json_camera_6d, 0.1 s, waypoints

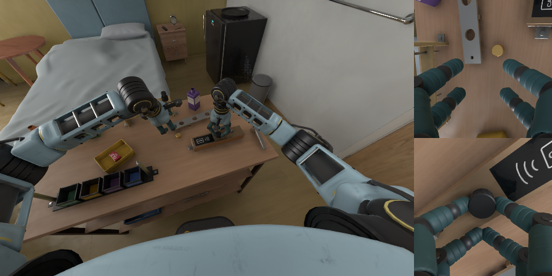R 57 -34 650, 0 57 82, -96 -23 16, 21, tips 19 -19 130, 19 18 131, -19 5 126, -19 -6 127. L -157 -68 557, 7 16 98, 33 93 -18, 41, tips 19 28 131, 19 -28 131, -19 -28 131, -19 28 131. Base. Camera 568, 0 -57 -82
{"right": {"position": [0.057, -0.034, 0.650], "rotation": [-0.283, 0.786, -0.549, -0.959, -0.233, 0.160], "gripper": 0.021, "thumb": [0.019, -0.019, 0.130], "index": [0.019, 0.018, 0.131], "middle": [-0.019, 0.005, 0.126], "ring": [-0.019, -0.006, 0.127]}, "left": {"position": [-0.157, -0.068, 0.557], "rotation": [0.940, -0.341, -0.015, 0.333, 0.926, -0.177], "gripper": 0.041, "thumb": [0.019, 0.028, 0.131], "index": [0.019, -0.028, 0.131], "middle": [-0.019, -0.028, 0.131], "ring": [-0.019, 0.028, 0.131]}, "base": [0.000, 0.000, 0.000]}

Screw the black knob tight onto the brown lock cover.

{"right": {"position": [0.054, -0.035, 0.650], "rotation": [-0.165, 0.808, -0.565, -0.986, -0.137, 0.093], "gripper": 0.008, "thumb": [0.019, -0.017, 0.129], "index": [0.019, 0.014, 0.130], "middle": [-0.019, 0.003, 0.125], "ring": [-0.019, -0.005, 0.126]}, "left": {"position": [-0.157, -0.068, 0.556], "rotation": [0.942, -0.337, -0.006, 0.330, 0.926, -0.184], "gripper": 0.041, "thumb": [0.019, 0.028, 0.130], "index": [0.019, -0.028, 0.131], "middle": [-0.019, -0.028, 0.131], "ring": [-0.019, 0.028, 0.131]}, "base": [0.000, 0.000, -0.001]}
